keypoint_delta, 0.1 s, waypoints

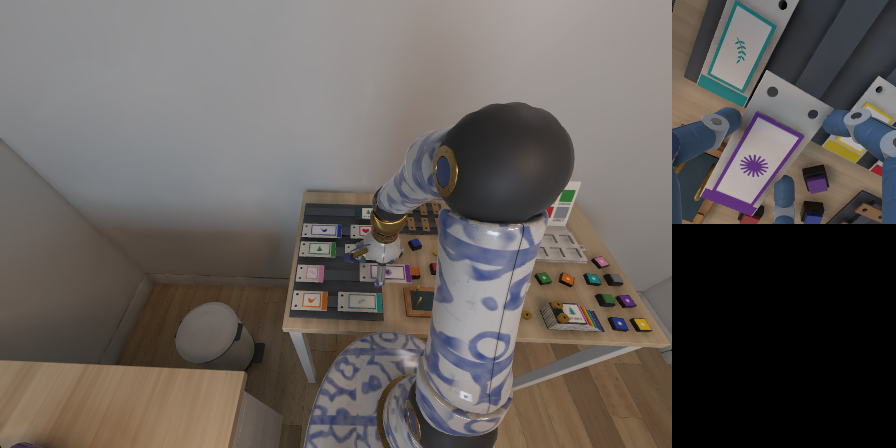R 109 659 381, 0 100 0, 4 0 100, 69, tips 0 -45 146, 35 21 146, -35 21 146. Base. Camera 742, 0 78 62, 100 0 0

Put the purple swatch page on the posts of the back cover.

R588490471505500513503500483t500508499i500495500m502494500 B500500500
